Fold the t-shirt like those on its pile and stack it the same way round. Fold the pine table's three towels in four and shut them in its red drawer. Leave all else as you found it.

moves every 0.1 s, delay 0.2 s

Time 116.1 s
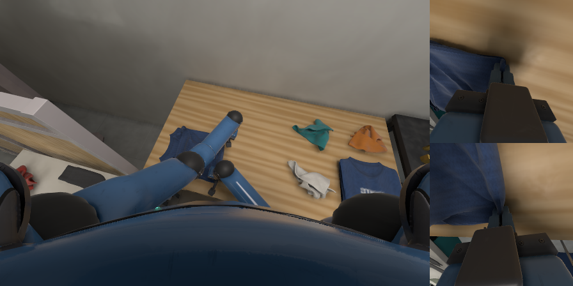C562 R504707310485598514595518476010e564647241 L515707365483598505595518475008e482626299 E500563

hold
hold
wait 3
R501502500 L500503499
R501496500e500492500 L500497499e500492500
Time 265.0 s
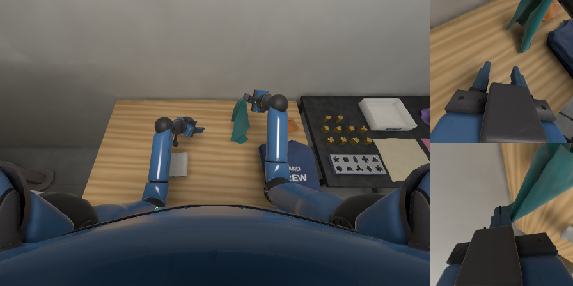C562 R544654396471566570492571430003e558642280 L483678368554569548569496428047e449647260 E500563

R488472487499500497500 L500496489507502493500
R489473487499499497500 L501497488508501492500
R489473487499499498500 L502497488509501491500
R490472486499500498500 L503497488509502491500
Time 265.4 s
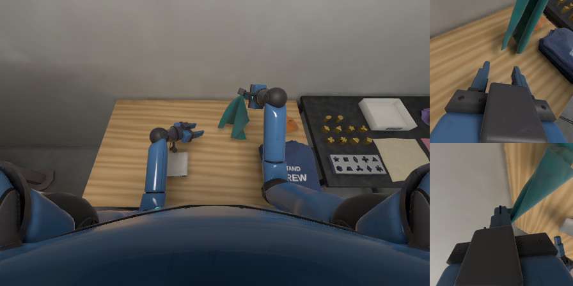C562 R538640389475568569496570429003e556642281 L483676363563555555567497426050e449648251 E500563

R490471485499500498500 L503497488510503490500
R491472484499500498500 L504497487511503489500
R492474484499500498500 L503496487510502490500
R493476485499500498500 L503497488509501491500
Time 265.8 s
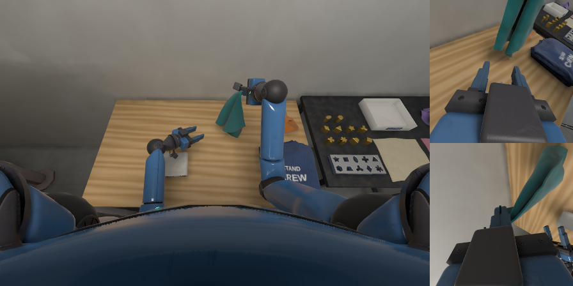C562 R533628383477570568498570428003e553641284 L485675357572536559564498423050e450647243 E500563

R495479487499500498500 L503497490508501492500
R497485490 L502498492506501494500
R498490494 L501499495504501496500
L501500498
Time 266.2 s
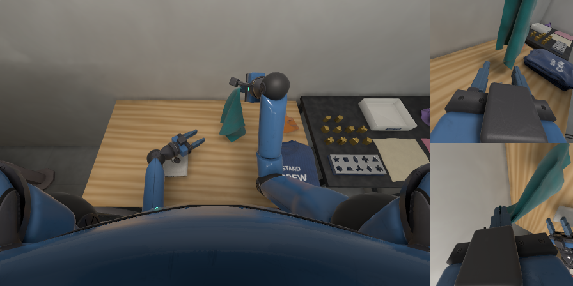C562 R531619377479571568499569428003e551639287 L486674353576521561563500422050e451647239 E500563

hold
R500500500
hold
hold
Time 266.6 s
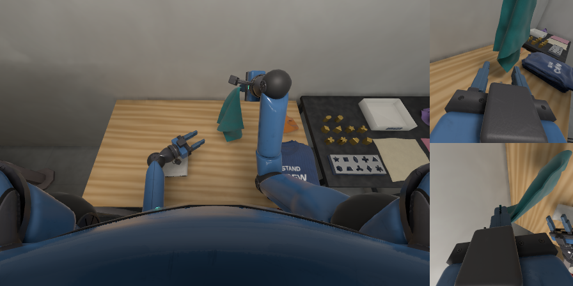C562 R531618376479571567499569427003e551639288 L486674352577518561562500422050e450647239 E500563

hold
hold
B497500500
B487499500
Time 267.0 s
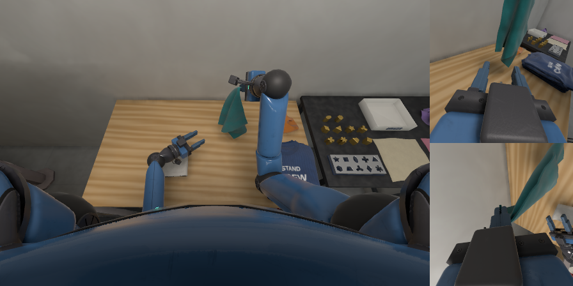C562 R531617376479571567499569427003e551639288 L486674352577518561562500422050e450647239 E500563

B474498500
B462496500
B452495501
B445495501
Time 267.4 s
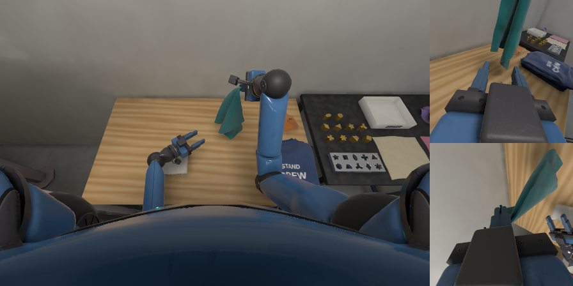C563 R531618375479572567499568427003e551638282 L486674351577518561562500422050e451647233 E500563

B441495500
B439495500
B441495501
R499501502499500499500 B446495501
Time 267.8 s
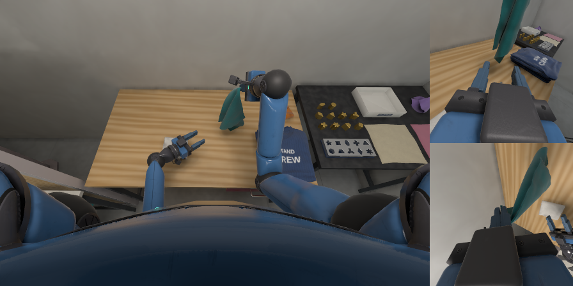C562 R531617376479571567499569428003e551639285 L486673353577518561562500422050e451647236 E500563

L500500501 B453496500
B462497500
B474497500
B486498500
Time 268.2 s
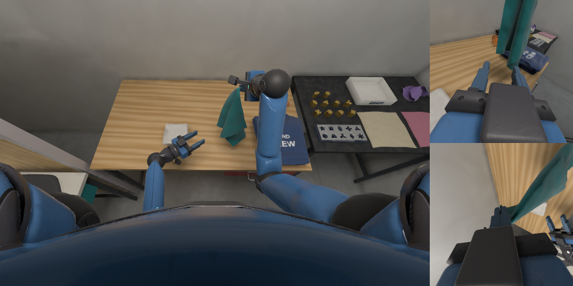C562 R531617377480571567500569427003e550639290 L486673353577517561562501422050e450647240 E500563

hold
hold
hold
hold
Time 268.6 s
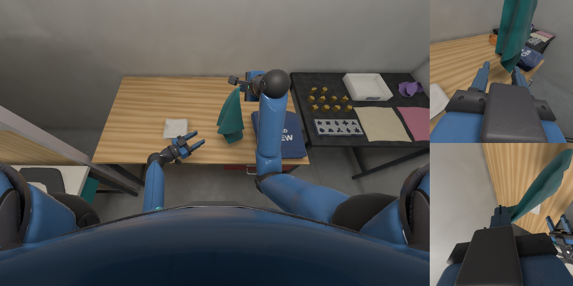C562 R531618376480571567500568427003e550639288 L486674352577518561562500422050e450647239 E500563

hold
hold
hold
hold
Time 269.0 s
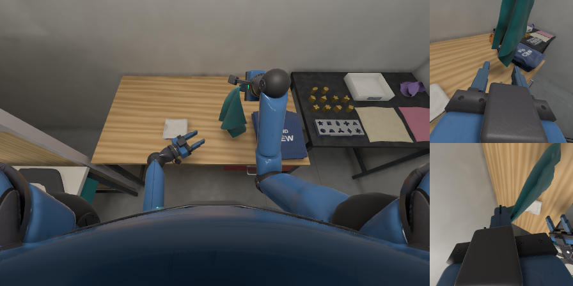C562 R531617376480571567500568427003e551638289 L486673353577518561562500422050e451647239 E500563

hold
hold
hold
hold
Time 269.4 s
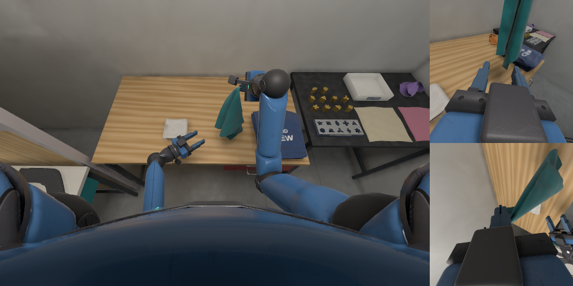C562 R531618376480572567500568427003e551638288 L486674352577518561562500422050e451647238 E500563

hold
hold
hold
hold
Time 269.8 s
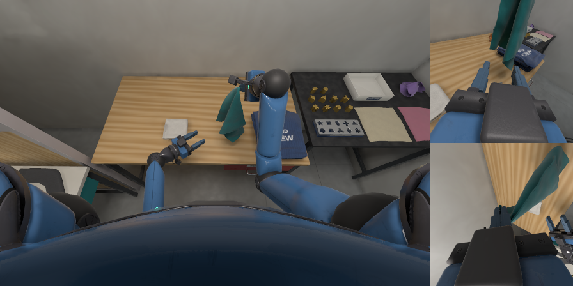C562 R531617376480571567500568427003e551638289 L486673353577518561562500422050e450647239 E500563

hold
hold
hold
hold
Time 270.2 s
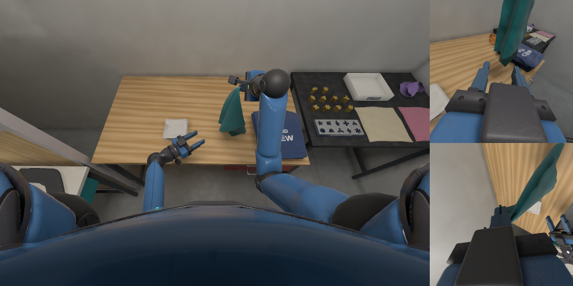C562 R531618376480572567500568427003e551638288 L486674352577518561562500422050e451647239 E500563

hold
hold
hold
hold
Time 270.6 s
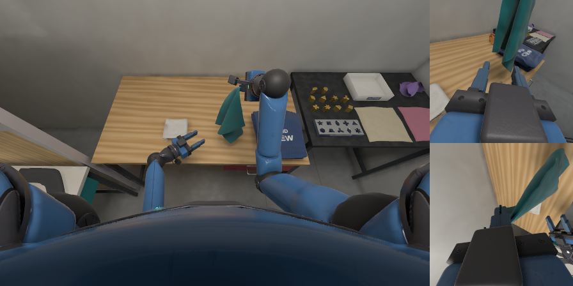C562 R531618376480571567500568427003e551638288 L486674352577518561562500422050e450647239 E500563

hold
hold
hold
hold
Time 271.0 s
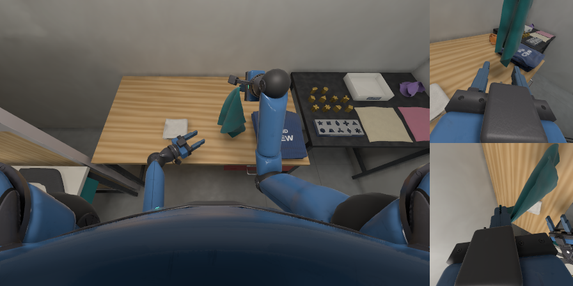C562 R531618376480572567500568427003e551638288 L486674352577518561562500422050e450647239 E500563

hold
hold
hold
hold
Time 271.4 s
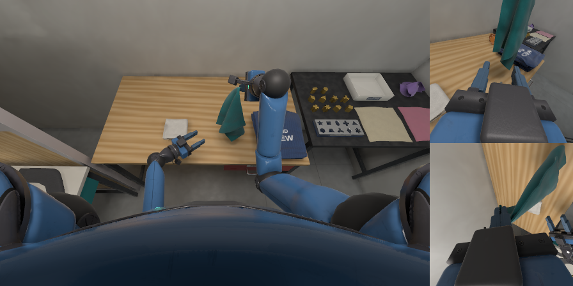C562 R531618376480571567500568427003e551638288 L486674352577518561562500422050e450647239 E500563

hold
hold
hold
hold
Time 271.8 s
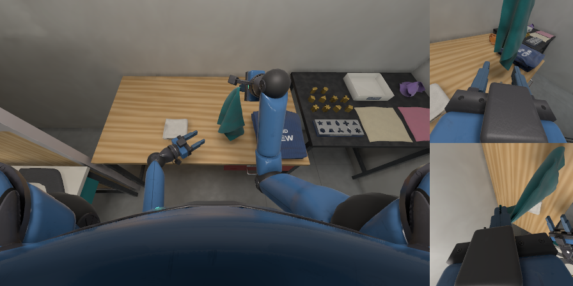C562 R531618376480571567500568427003e551638288 L486674352577518561562500422050e450647239 E500563

hold
hold
hold
hold
